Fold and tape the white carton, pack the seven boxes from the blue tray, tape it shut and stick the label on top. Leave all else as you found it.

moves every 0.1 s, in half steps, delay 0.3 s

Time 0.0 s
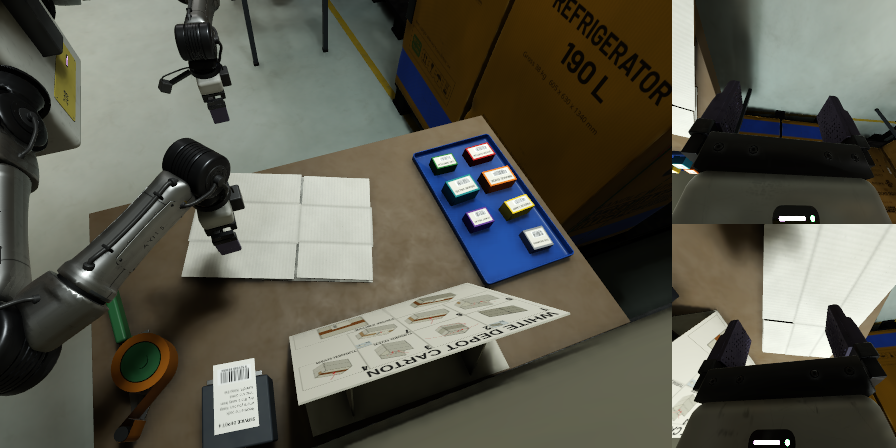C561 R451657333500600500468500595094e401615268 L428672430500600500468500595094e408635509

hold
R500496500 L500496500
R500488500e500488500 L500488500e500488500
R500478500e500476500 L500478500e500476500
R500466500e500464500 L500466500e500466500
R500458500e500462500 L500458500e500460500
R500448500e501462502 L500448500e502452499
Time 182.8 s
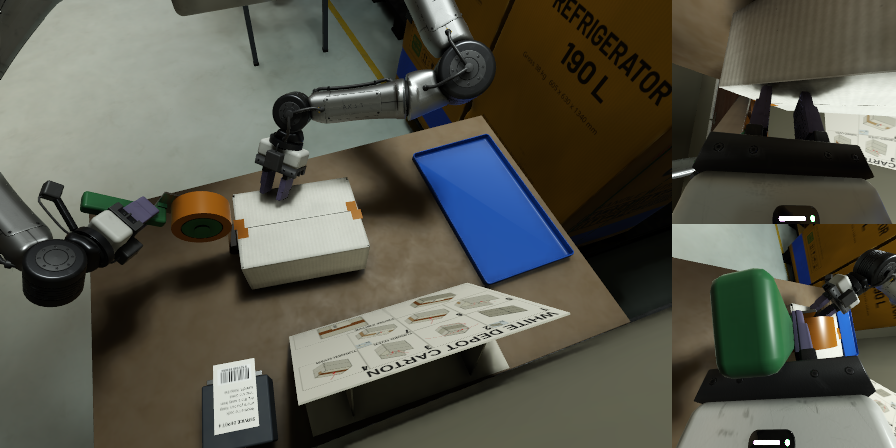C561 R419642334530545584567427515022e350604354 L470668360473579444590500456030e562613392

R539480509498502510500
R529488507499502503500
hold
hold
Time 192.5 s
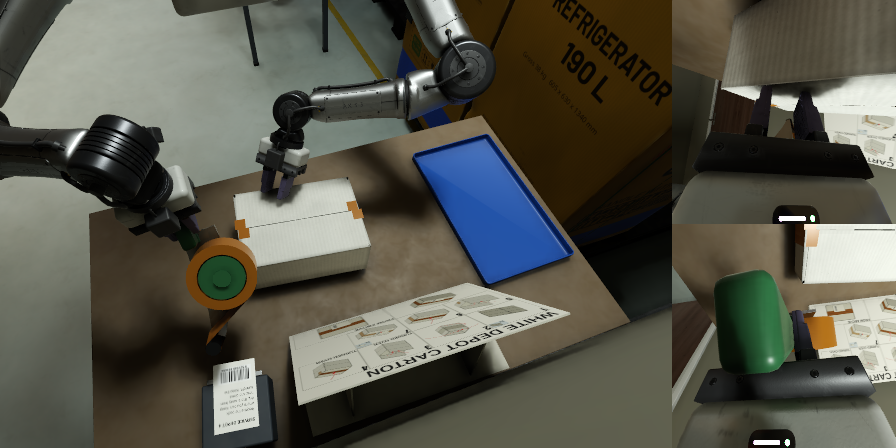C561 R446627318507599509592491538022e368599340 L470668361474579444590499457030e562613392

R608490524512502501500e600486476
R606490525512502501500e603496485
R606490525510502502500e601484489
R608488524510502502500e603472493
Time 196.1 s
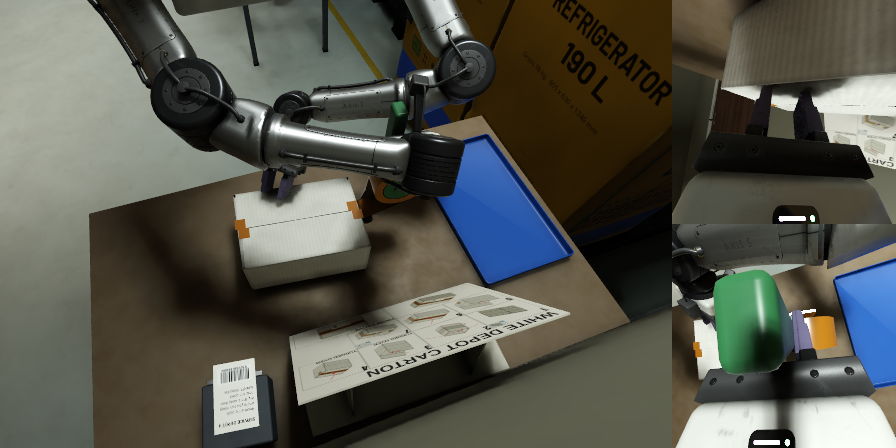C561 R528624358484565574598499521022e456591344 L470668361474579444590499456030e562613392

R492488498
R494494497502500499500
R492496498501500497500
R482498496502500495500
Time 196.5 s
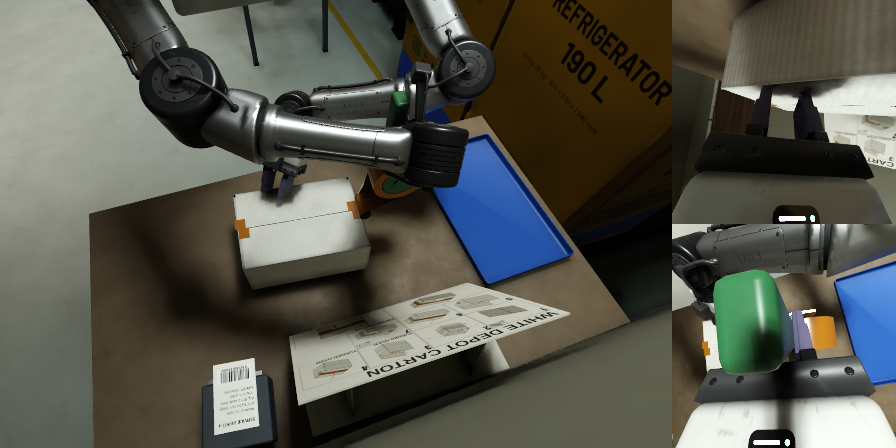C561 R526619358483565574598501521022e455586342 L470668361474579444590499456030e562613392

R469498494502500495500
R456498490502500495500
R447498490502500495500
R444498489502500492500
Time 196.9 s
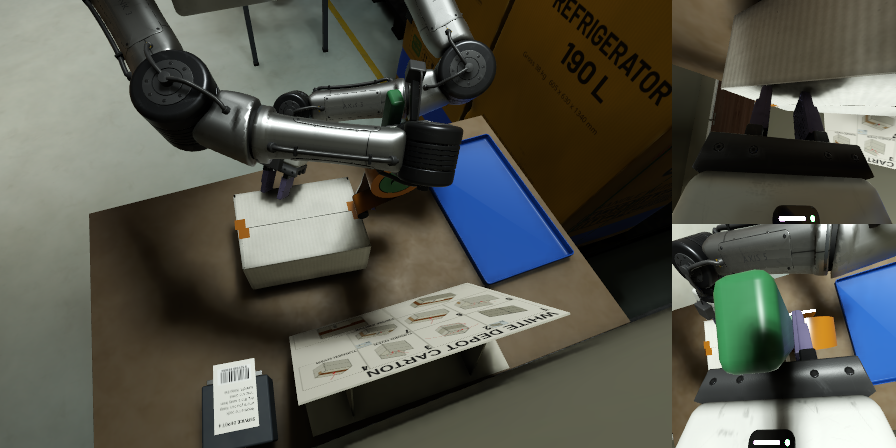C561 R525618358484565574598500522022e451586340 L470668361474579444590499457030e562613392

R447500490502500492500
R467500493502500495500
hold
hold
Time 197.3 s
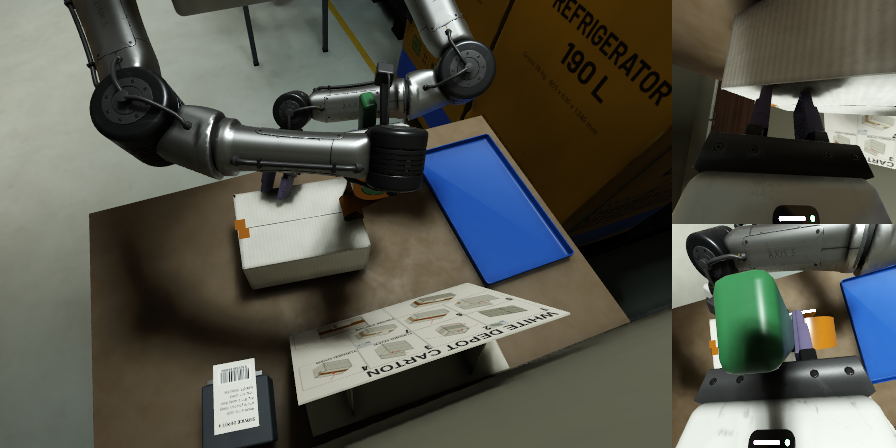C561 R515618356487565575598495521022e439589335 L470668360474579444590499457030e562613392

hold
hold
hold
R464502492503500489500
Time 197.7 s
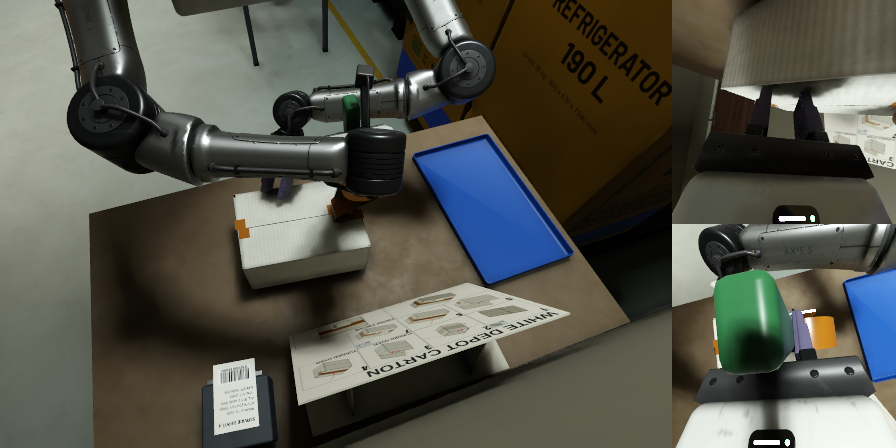C561 R510618354489565575597492521022e434590334 L470668360474579444590499457030e562613392

R428504484505500479500e408516481
R405506480506500477500e384520483 L500506500
R406508482506500477500e386522491
R407510484506500477500
R406512482507500478500
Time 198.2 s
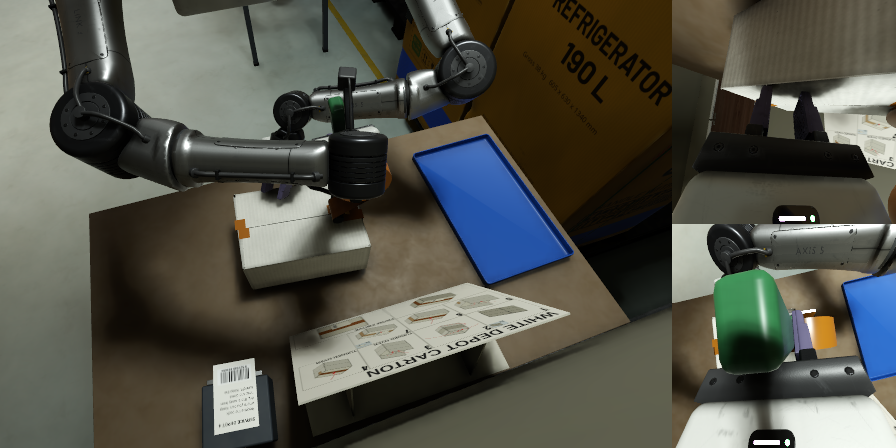C561 R503618353494564576596484521022e425591331 L471668360474579444590499456030e562613392

R408514481507500478500
R408516481507500478500
R407518484505500479500
R407520484505500479500
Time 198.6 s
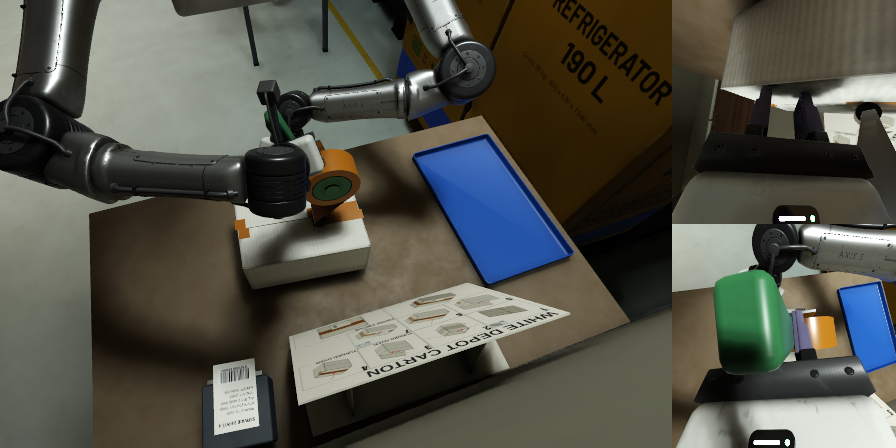C561 R487618349504562579592468520022e402596331 L471668360474579444590499457030e562613392

R409520483505498479500
R411522482505498479500e417502531
R409524483505500479500
R411526482505500479500
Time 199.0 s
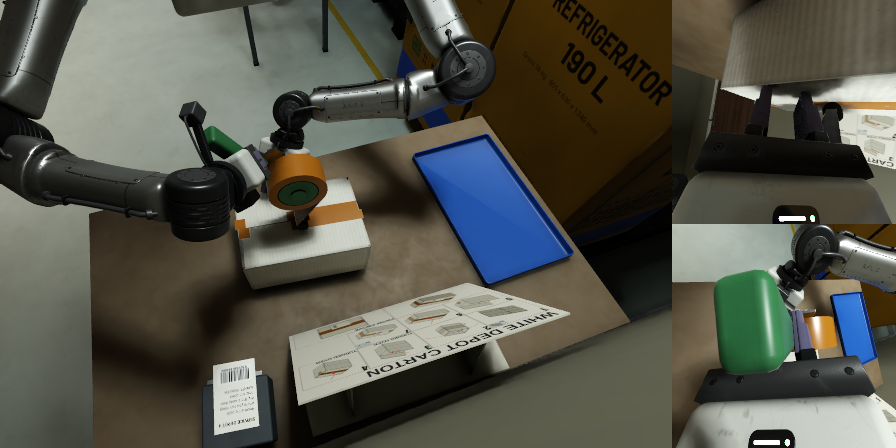C561 R468621345516556581585450519022e381600336 L471668360474579444590499457030e562613392

R409526483504500482500
R411526482505500484500
R411526482503500485500
R411526482503500485500
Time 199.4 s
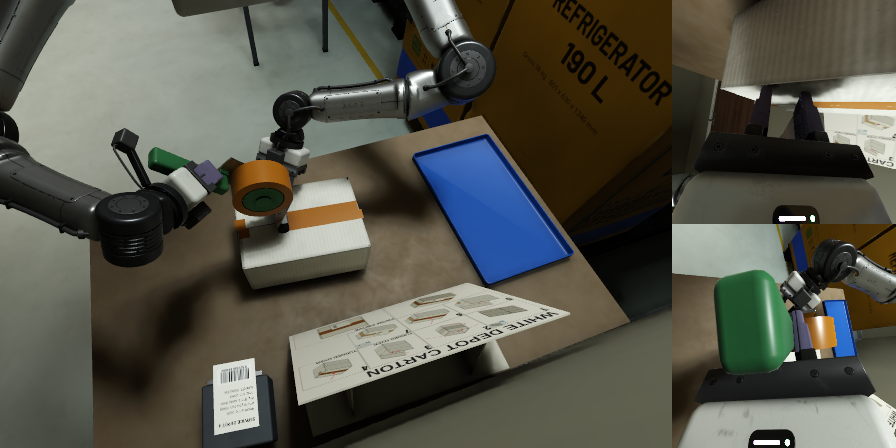C561 R448626341526548584572432516022e365602343 L471668360474579444590499457030e562613392

R412526484502500487500
R416522484503500489500
R439514487502500495500
R465506494
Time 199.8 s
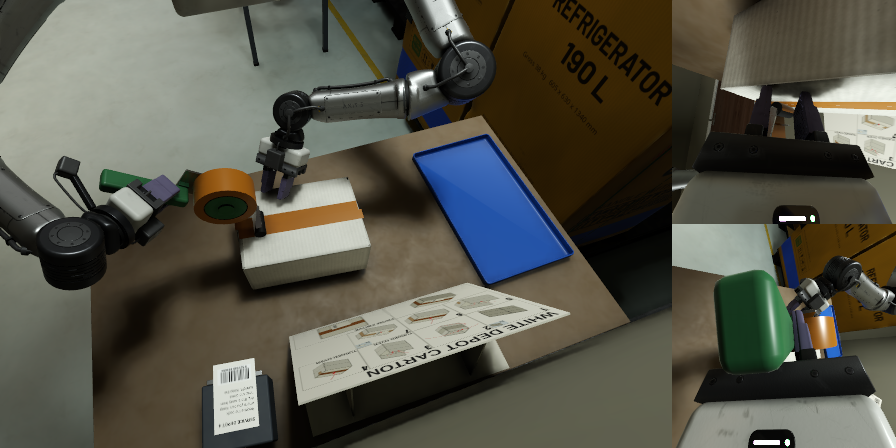C561 R429631337533540585560421514022e353602350 L471668360474579444590499457030e562613392

R487500498
R493498499
R500494500
hold
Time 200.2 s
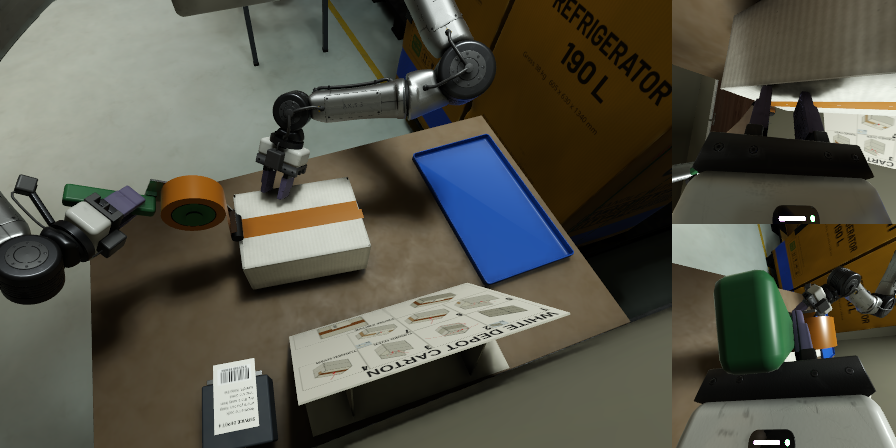C561 R416634334536536586554417512022e347601355 L471668360474579444590499457030e562613392

R504496500
R504500500
R503510501
R500520500
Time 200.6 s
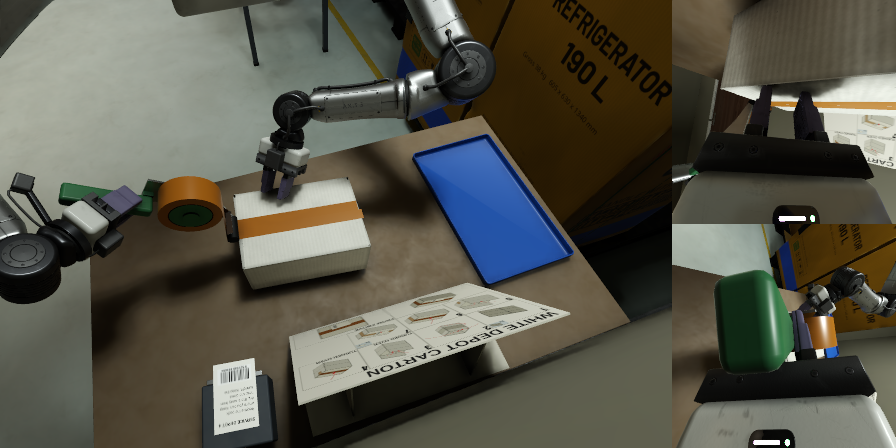C561 R416633334535538586557419513022e347600355 L471668360474579444590499457030e562613392

R504534503e508508498
R506544503
R513552507
R513538507
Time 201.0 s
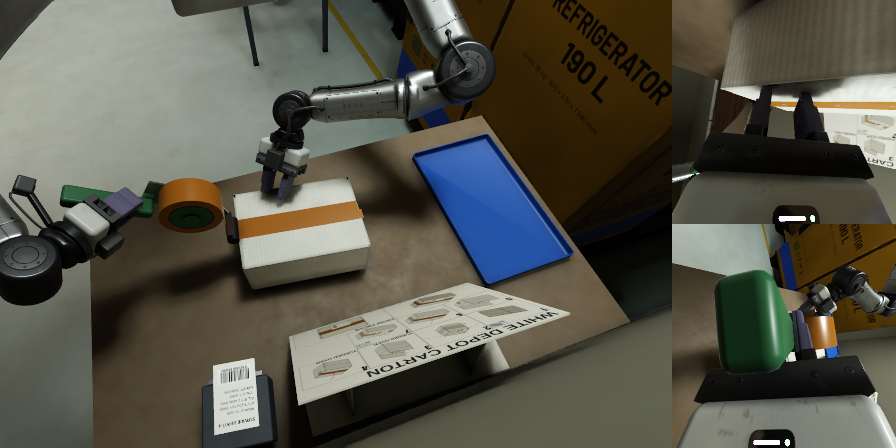C561 R415635333535537586556418513022e347601355 L471668360474579444590499457030e562613392

R505524502
R505516502501500493500
R516500505500500500500
R529484507498500510500
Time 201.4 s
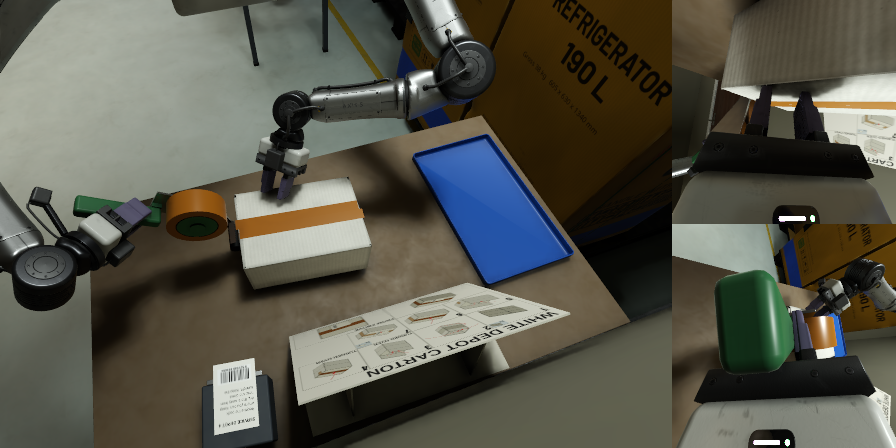C561 R416643334534539586559420513022e349603354 L471668360474579444590499457030e562613392

R535474506498500513500
R536474508498500513500
R536476508498502513500
R539476509498502513500
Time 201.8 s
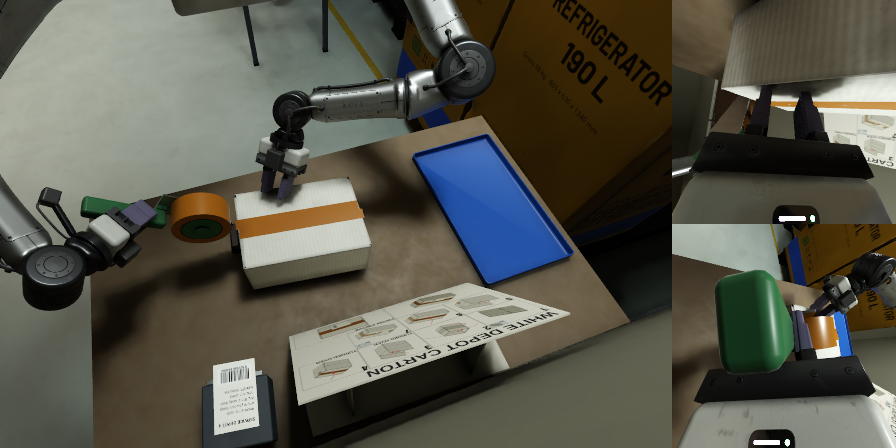C561 R418644334531542585563424514022e350603353 L471668360474579444590499457030e562613392

R539478509498500513500
R539482509498500510500
R529488507501502502500
hold
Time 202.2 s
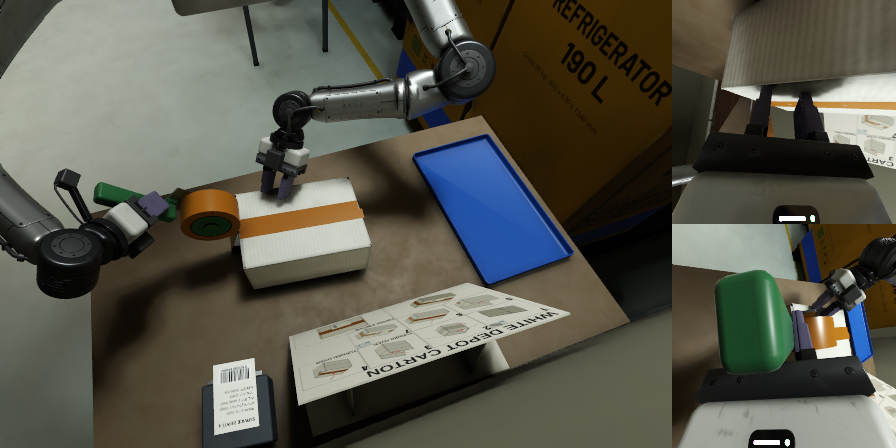C561 R424639336524550583575436517022e353601350 L471668360474579444590499457030e562613392

hold
hold
R491500500
R475504495
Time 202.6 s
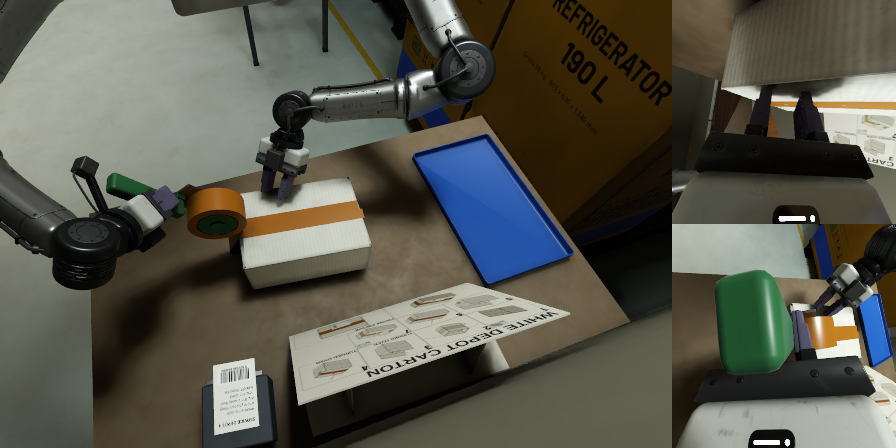C561 R428637336518554582581444519022e356601348 L471668360474579444590499457030e562613392

R460506494
R454504491499500498500 L503502501501500502470
R445500482488502499500 L511476503e513480495
R437496475478504498500 L519450506504498503500e523464492
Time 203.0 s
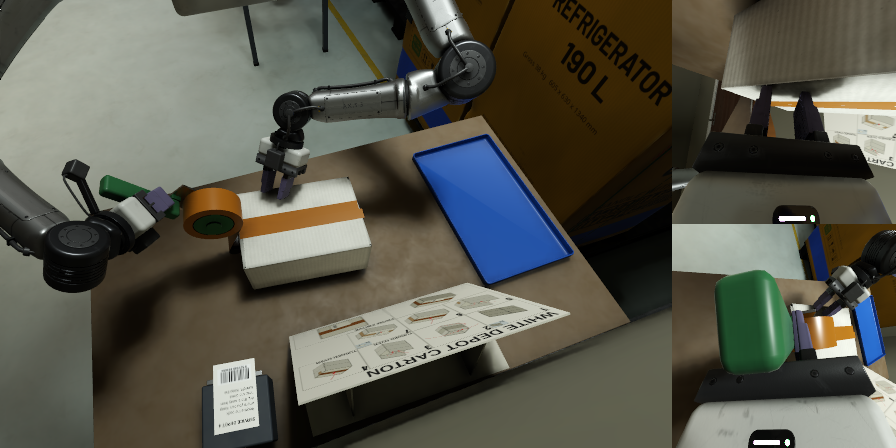C561 R426637336521552583578440517022e354600349 L471668360474579444590499457030e562613392

R439498471470504495500 L526444502510494506500
R447506469466504496500 L530460502518488508500
R457518466462506498500 L535476502522486511500
R461526462461506496500 L539484502522486511500
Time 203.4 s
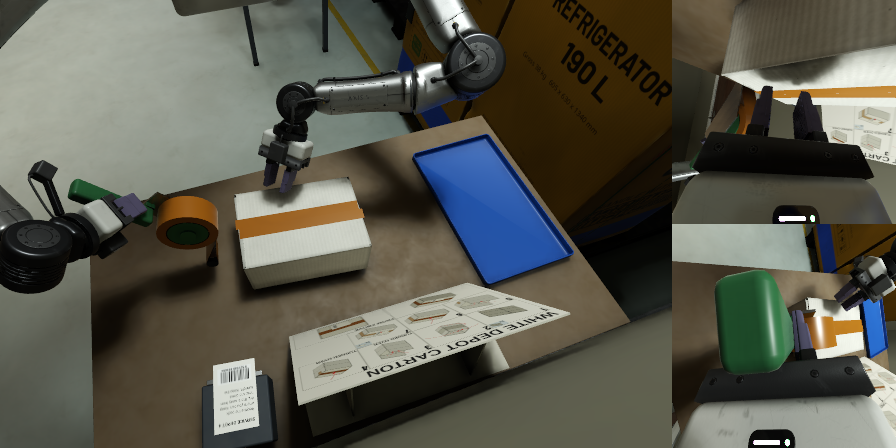C561 R415638333523558578578442521022e347597353 L472663361473579445590501457029e565610391

R469534460461506496500 L544488501522486511500
R476540459461506496500 L544492501522486511500
R483544459461506498500 L544492501520486512500e541474526
R487544459461506498500 L544492501520486512500
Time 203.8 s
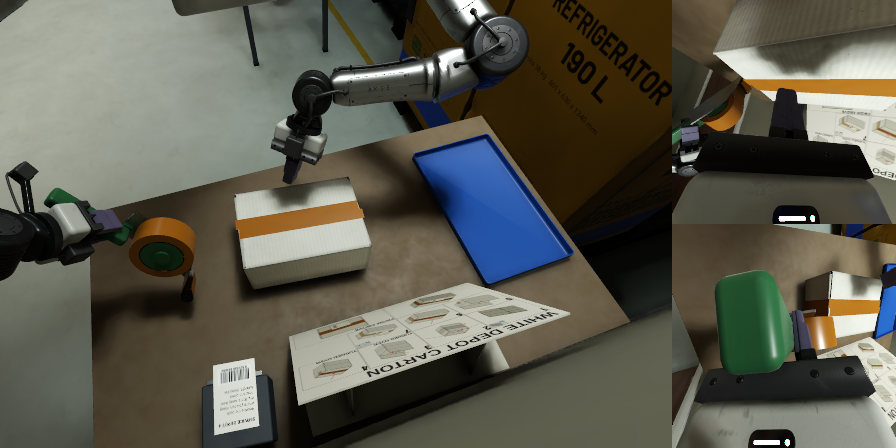C561 R404643324527578556578448534022e339592358 L481656362471585455594514468000e573604394

R490544460460506497500 L543492500521486514500
R490546460461506496500 L543494500523486513500
R487546459461506496500 L544492501522486511500
R489544458460506497500e491500512 L543492500522486511500
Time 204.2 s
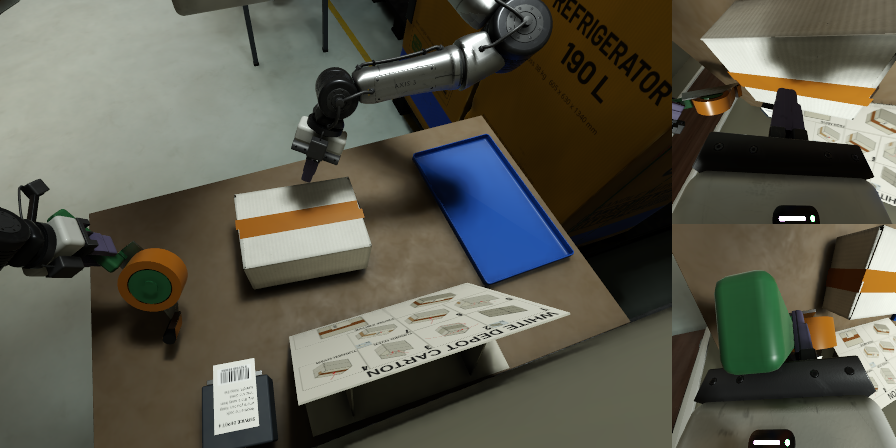C561 R401652316530590531580459544022e336591362 L490655362468588465594527480000e581599400

R489542458460506497500e491500512 L543492500522486511500
R490542460460506497500e494506510 L543492500520486512500
R490544460460506497500 L544490501520486512500
R491542462460508497500 L544492501522488511500
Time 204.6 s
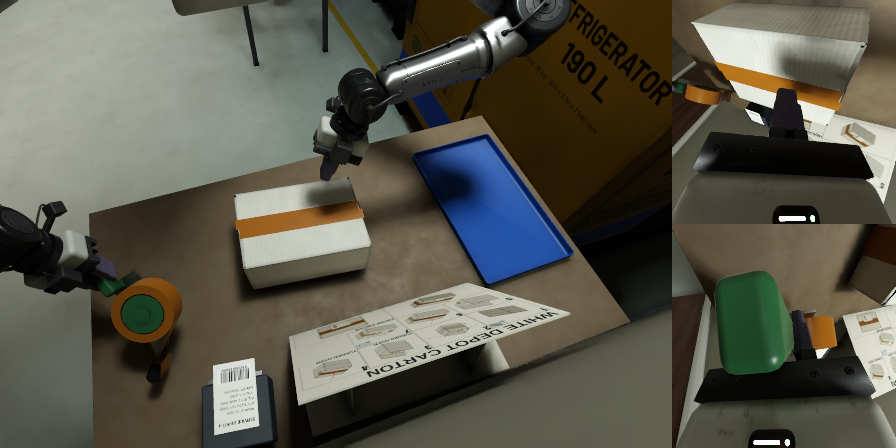C561 R399661308532594506581469549022e333591365 L498653363464590474593536494000e588595406

R491544462460508497500 L543492500522488511500
R491546466460506497500 L540492499520486512500e520480525
R494548472460506497500 L525494500
R494550476462506498500 L509498500504498503500
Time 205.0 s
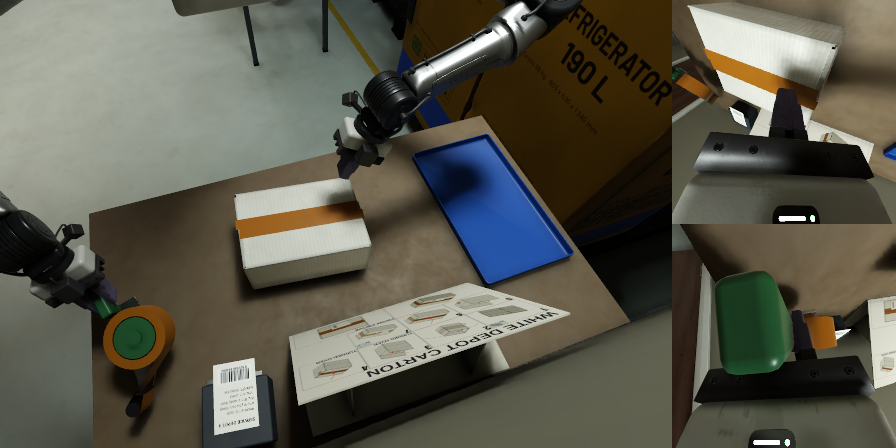C561 R396671299533591474584484552022e333594367 L508651363457589486589544510000e594590412

R495566482471504497500
R498578488480502497500
R502566495489502497500
R503544496495502498538
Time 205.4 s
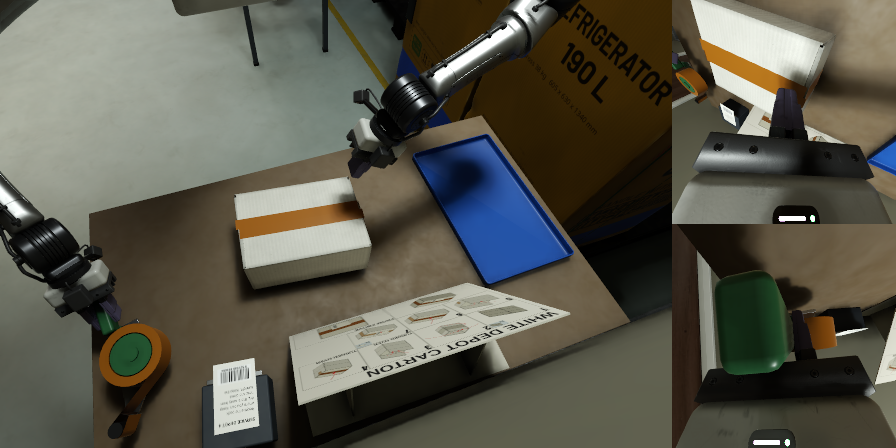C561 R394682293532580450586497551022e334601369 L513650363454588490586547518000e597588416

R498520496
hold
L500500500
hold
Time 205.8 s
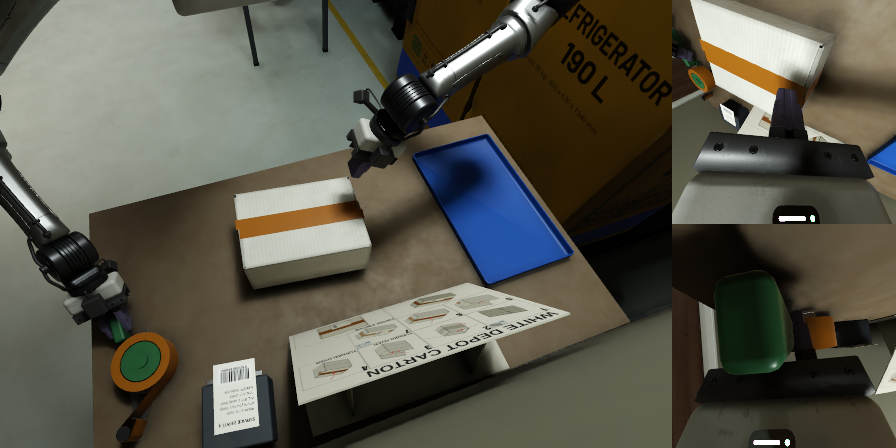C561 R395695292532577445586500550022e339611371 L513650363454588490586547518000e597588416

hold
hold
hold
hold
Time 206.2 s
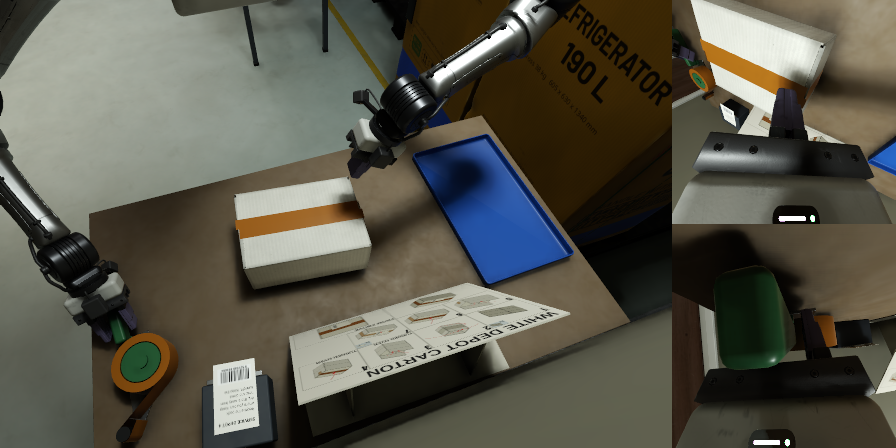C561 R394695292533576444586500550045e340612371 L513650363454588490586547518000e597588416

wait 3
R495484512
R488468525
R480460531
R482456530500500500468
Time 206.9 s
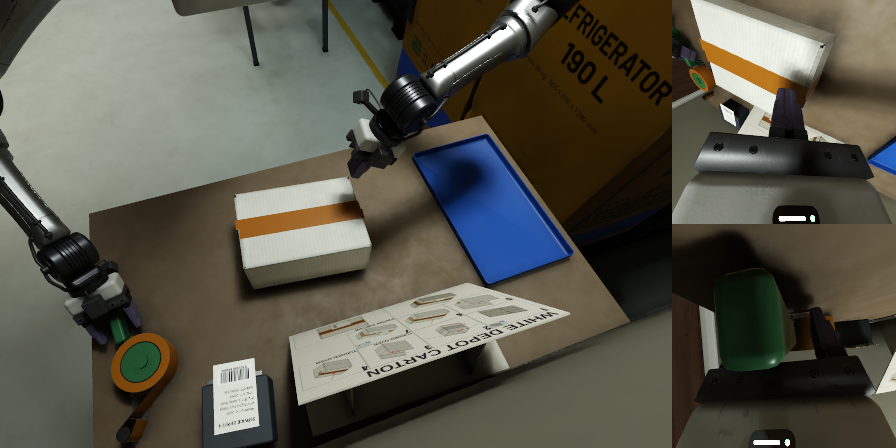C561 R394695292533576444586500550060e340612371 L513650363454588490586547518000e597588416

R484440529497498504500
R488424529494496506500
R505428522486490512500
R526444511480484518500
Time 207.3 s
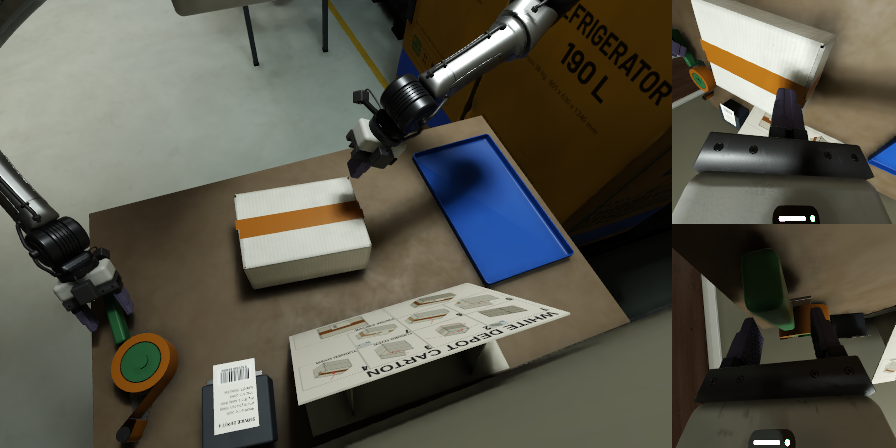C561 R391687298532576444587500550060e333606376 L512650363454588490586547518000e597588416

R549468499476482522500
R561484490476482522500
R563494487476484522500
R562498485476484522500e533546485
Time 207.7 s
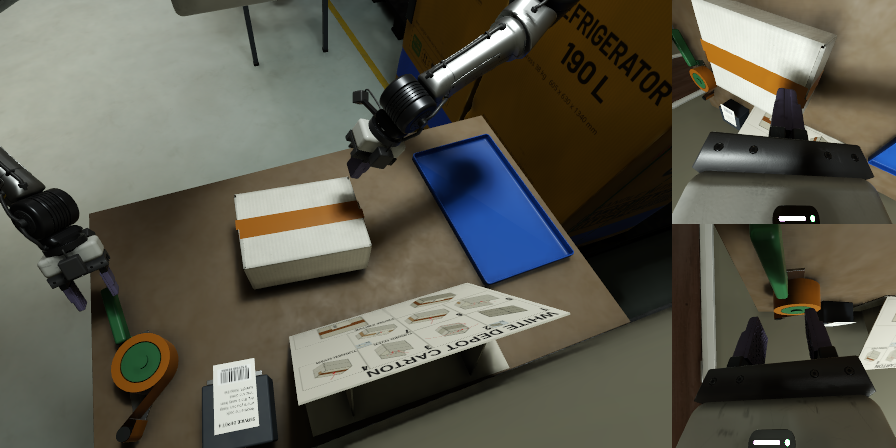C561 R392673302530574439582512555044e327598379 L512650363454588490586547518000e597588416

R565498486476482522500
R565496486474482523500
R563498487475482525500
R563498487477482524500
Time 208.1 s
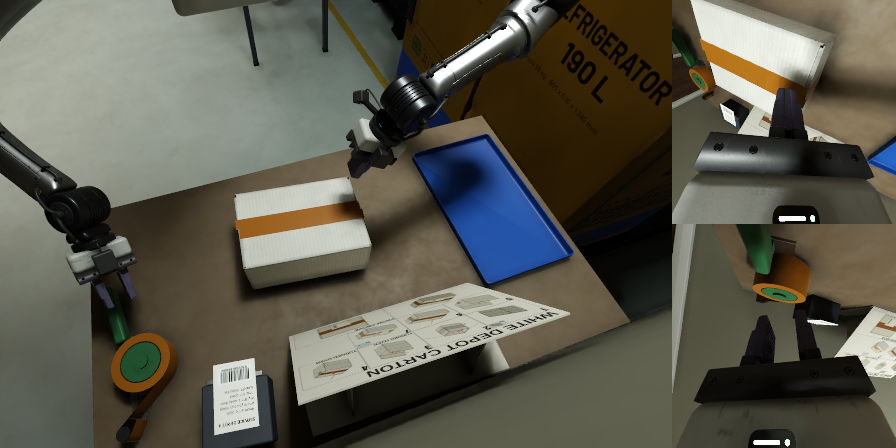C561 R404671300527566430571535561028e332607377 L513650363454588490586547518000e597588416

R563498487476484522500
R565496486476484522500
R564498488476482522500
R565496486476482522500
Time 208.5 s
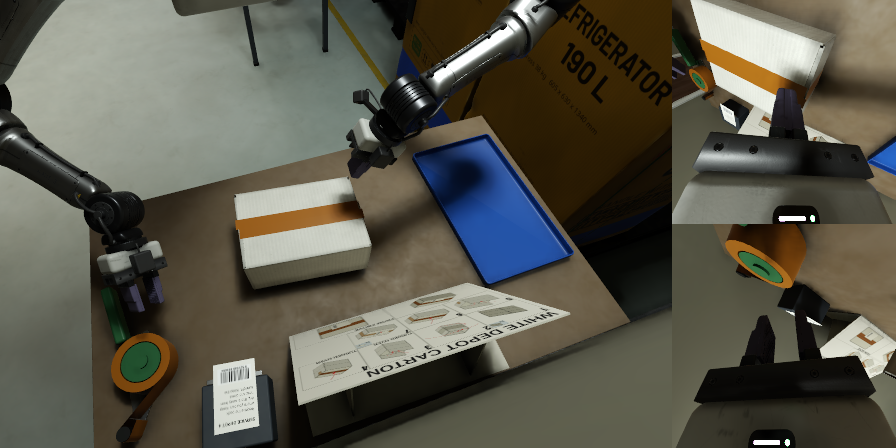C561 R418670297526558422555557561028e341616374 L513650363454588490586547518000e597588416

R562500485476482522500
R563502482476484522500
R560508477476484522500
R557512474476482522500e551520477
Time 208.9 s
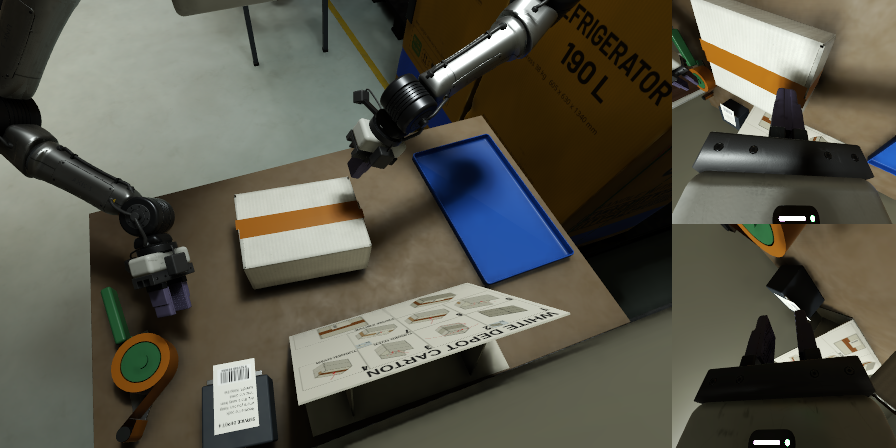C561 R430670295527548417540573555028e350624371 L513650363454588490586547518000e597588416

R551518468476482522500
R546522464476482522500
R543528461477482524500
R536526462477484521500
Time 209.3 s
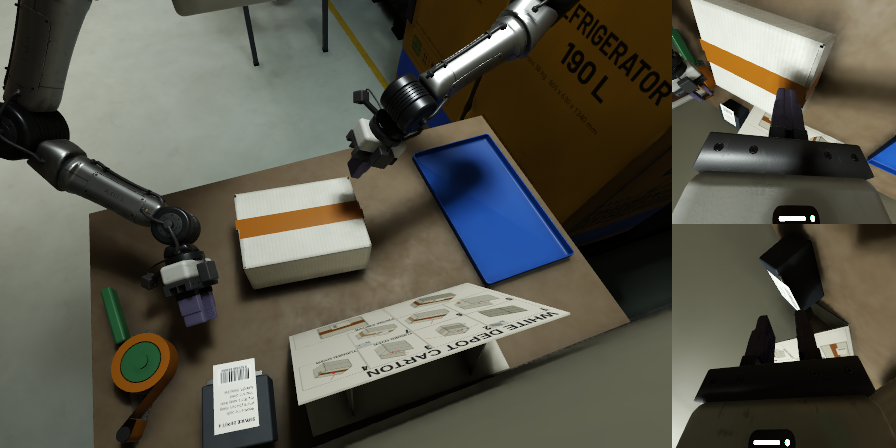C561 R444671290532536412517589543028e361630367 L513650363454588490586547518000e597588416

R522518477487490514500
hold
hold
R498500501
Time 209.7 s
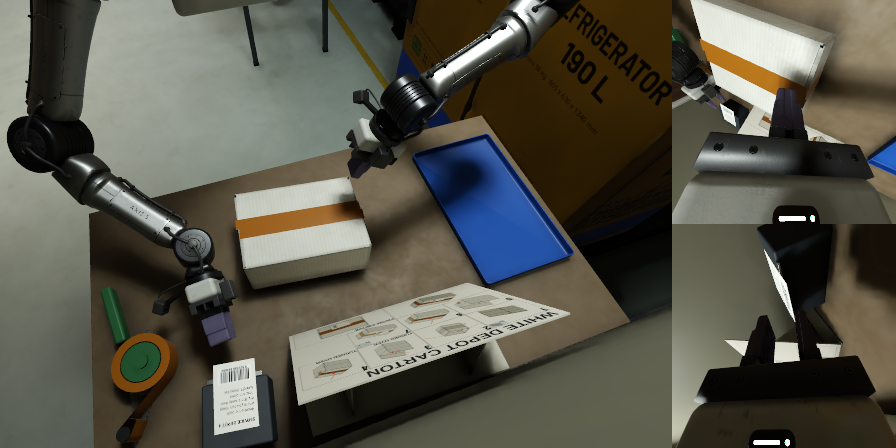C561 R453676283537527411500596529028e372634364 L513650363454588490586547518000e597588416

R503500496
R511504478
R517508459
R519508456
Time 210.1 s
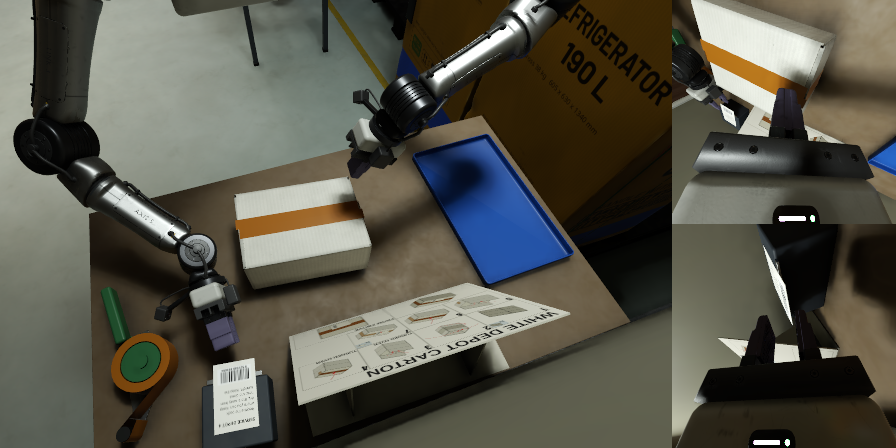C561 R454677281539525411495597526028e374634364 L512650363454588490586547518000e597588416

R515506465
R507506483
hold
hold
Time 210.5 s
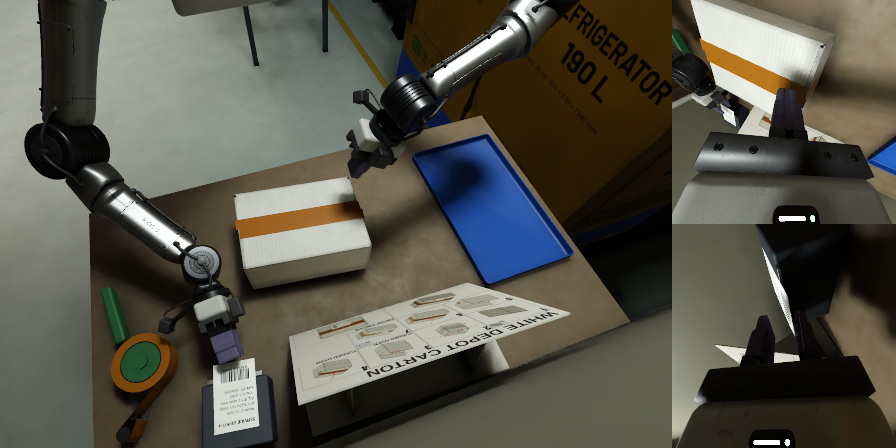C561 R458678274539525411495597525028e380634361 L513650363454588490586547518000e597588416

R500500500500500500472
R500500500
hold
hold
hold
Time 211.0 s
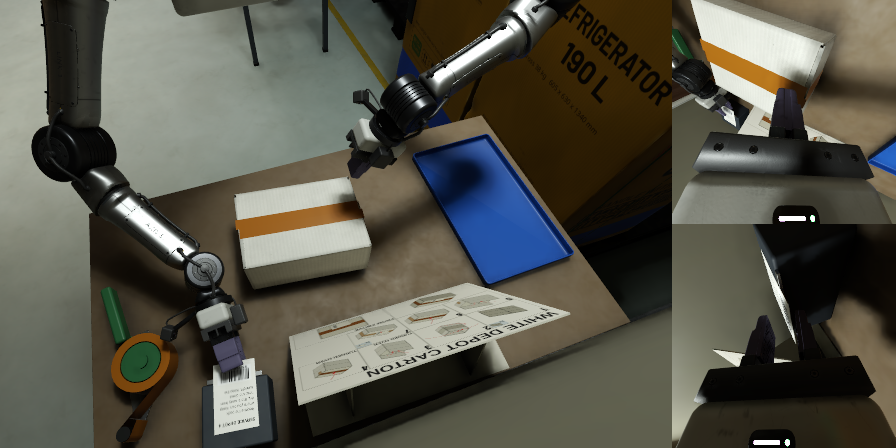C561 R459679272539525411495597526028e382635360 L513650363454588490586547518000e597588416

hold
hold
hold
hold
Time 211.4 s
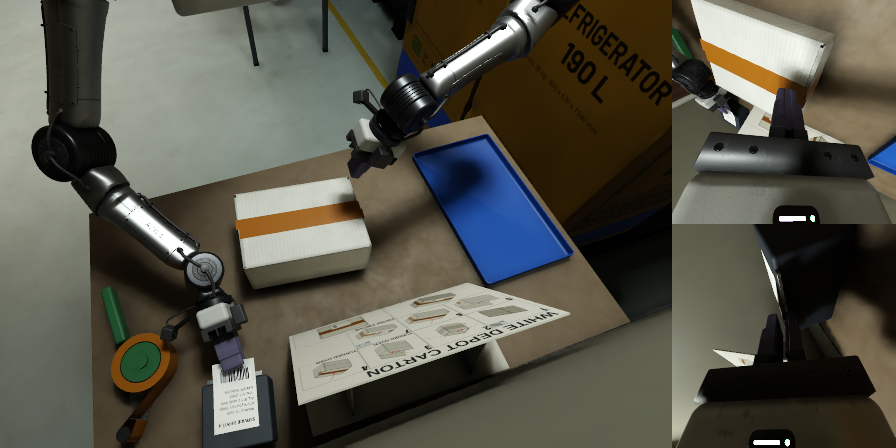C561 R459679272539525411495597526007e382635360 L513650363454588490586547518000e597588416

hold
R497486511
R493468520e467486497
R489440535498500501500e447474494
R488414541e436462491
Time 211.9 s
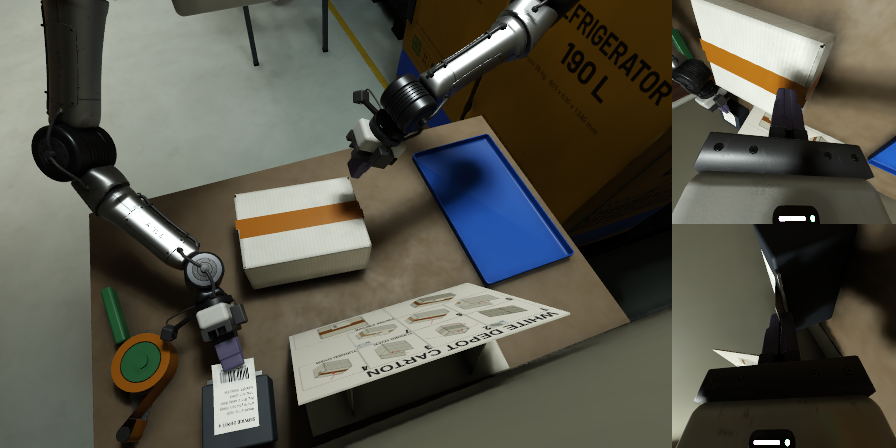C561 R459679272539525411495597525000e382635360 L513650363454588490586547518000e597588416

R492404549504500503500
R498410560509500509500
R506426570517496516500
R513442575523492522500
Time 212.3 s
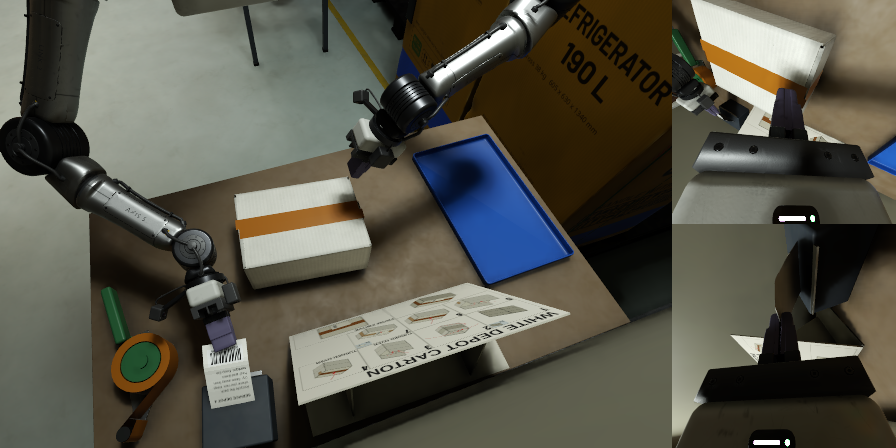C561 R457667278538525411495597525000e372630359 L513650363454588490586547518000e597588416

R515454571526486523500
R519462569526480523500
R519472565525474521500
R520476562523472517500
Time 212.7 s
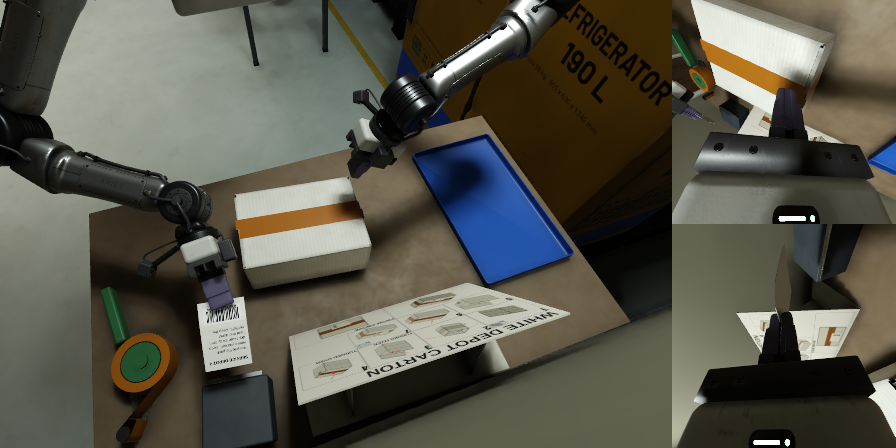C561 R457651292537538415485592535000e363620356 L513650363454588490586547518000e597588416

R520480558522470515500
R520484558519468515500
R520488555517466511500
R521492552516464509500e497464481
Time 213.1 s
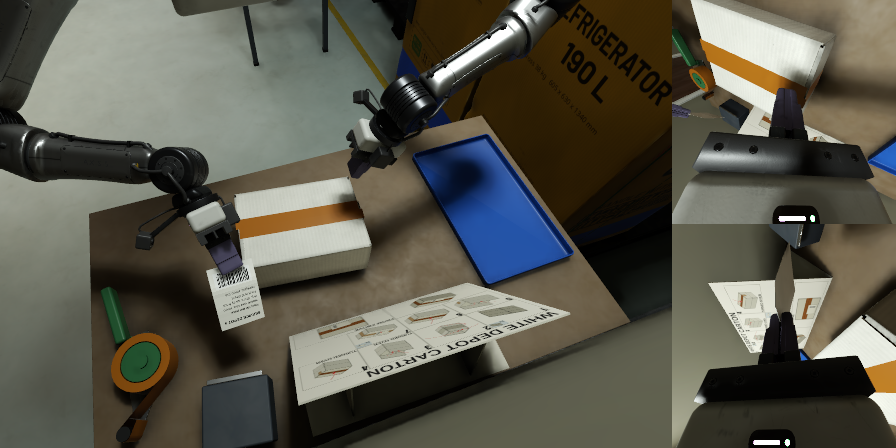C561 R460645306543558430465582546000e360611351 L513650363454588490586547518000e597588416

R523494551514464506500
R522498549514464504500
R522502549514464504500
R521504548513462502500
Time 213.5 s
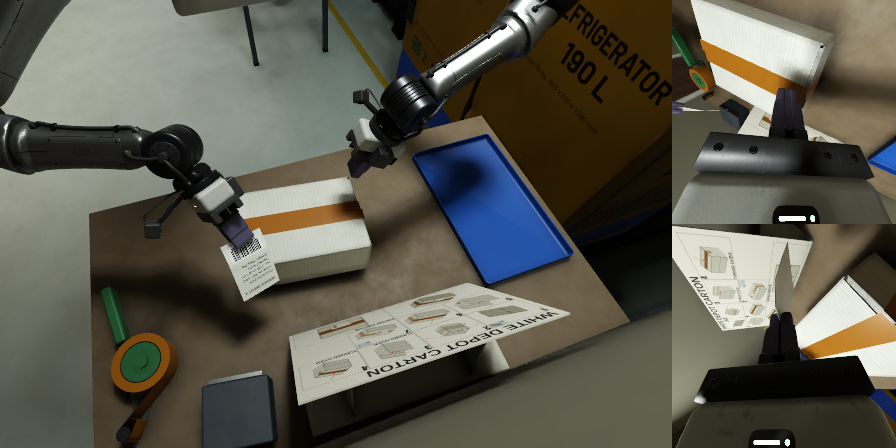C561 R465642319552571452445571544000e359604348 L513650363454588490586547518000e597588416

R519504544509462500500
R519504544508462498500
R519506544508462498500
R520506541509462495500
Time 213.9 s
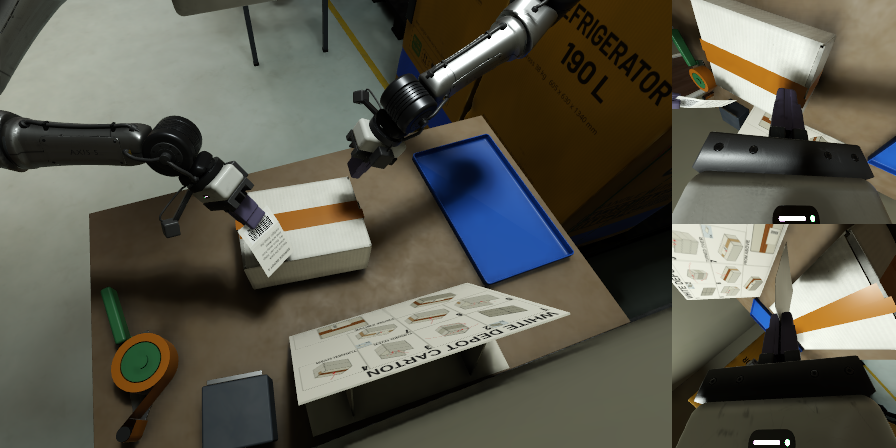C561 R469643330561575474433566534000e360600345 L513650363454588490586547518000e597588416

R519506540508462494500
R517504541505462493500
R517504541504462491500
R516504539506462490500
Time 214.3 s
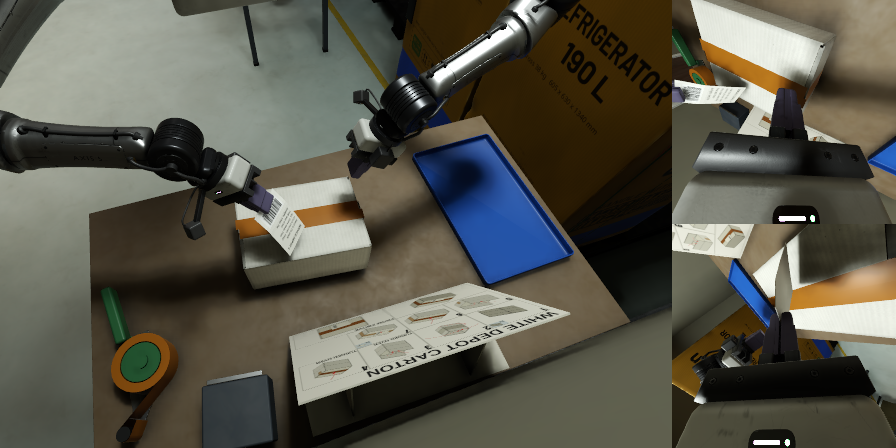C561 R473644339567574496427566518000e361597343 L513650363454588490586547518000e597588416

R515504537505464488500
R516504539504464486500
R519506544502466487500
R521506548503470489500
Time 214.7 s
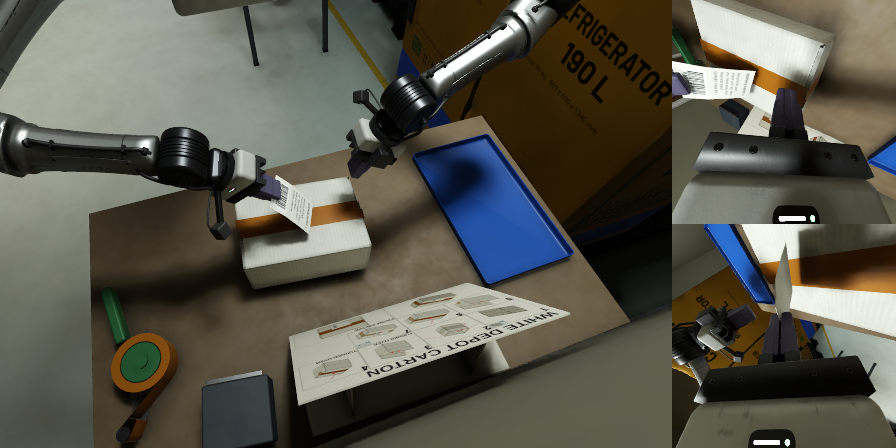C561 R477645347570569518429571501000e364595340 L513650363454588490586547518000e597588416

R515504533502482495500
R505502513501494497500
hold
hold
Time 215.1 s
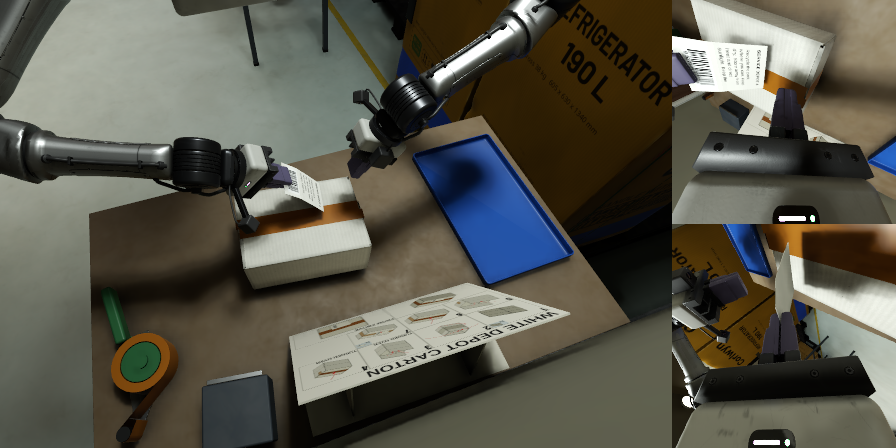C561 R481646356569563535437577487000e368597339 L513650363454588490586547518000e597588416

R499520503 L479514495
R496540505 L457528491502500499500
R485546501499500503500 L442536490
R473540496e489506508 L444536489
